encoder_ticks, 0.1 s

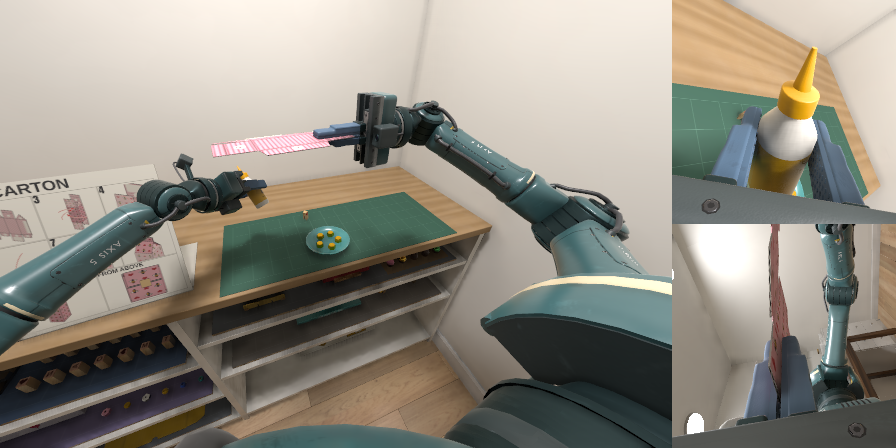R joints 64 66 -44 99 -19 65 25, 437 -191 1154, 1 100 0, 2 0 -100, 0. L joints 75 14 -69 73 -109 30 36, 652 -99 991, 56 -77 -32, -53 -63 57, 35. Torso joints 307. Base. Camera 107 -41 1250, 72 -38 -59, -47 -89 0
2782,2802,1548,3174,1836,2783,2332,0,2897,2211,1261,2874,808,2388,2461,35,307,0,0,2048

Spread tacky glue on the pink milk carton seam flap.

2781,2802,1548,3174,1836,2783,2332,0,2864,2150,1185,2796,691,2258,2314,31,307,0,0,2048
